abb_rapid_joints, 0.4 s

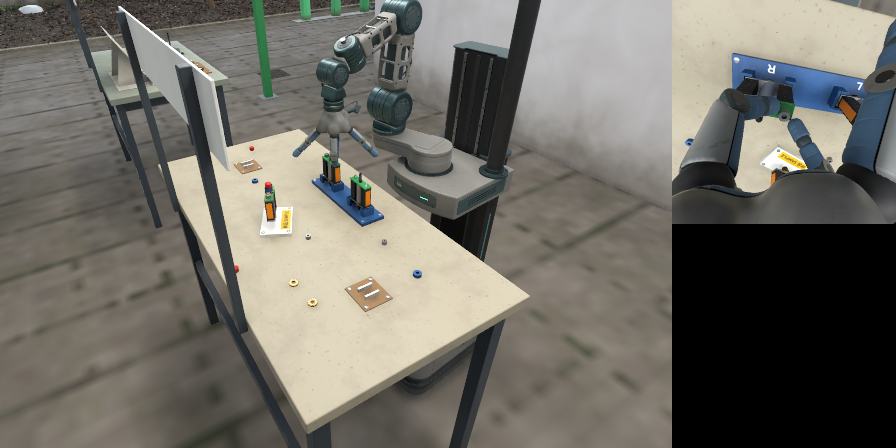R joints 78 -81 -14 134 0 60 -47, 329 -150 125, 0 0 -100, 64 77 0, 21, tips 0 -20 157, 123 0 139, 0 20 157, -123 0 139. Torso joints 575. Base. Camera 1042 829 732, -48 -66 -58, -80 60 -2
MoveAbsJ [78.0,-80.8,-14.3,134.4,-0.2,60.0,-47.1], vmax, fine, tool0;
g_MoveTo 20.6;
Set_thumb [0.0,-19.7,157.1];
Set_index [123.3,0.0,138.7];
Set_middle [0.0,19.9,157.1];
Set_ring [-123.5,0.0,138.7];
Set_torso [574.6];
Set_base [0.0,0.0,0.0];

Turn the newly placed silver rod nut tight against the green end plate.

MoveAbsJ [78.0,-80.9,-14.3,134.5,-0.1,60.0,-46.8], vmax, fine, tool0;
g_MoveTo 11.2;
Set_thumb [0.0,-14.1,157.2];
Set_index [123.2,0.0,138.4];
Set_middle [0.0,14.5,157.2];
Set_ring [-123.3,0.0,138.6];
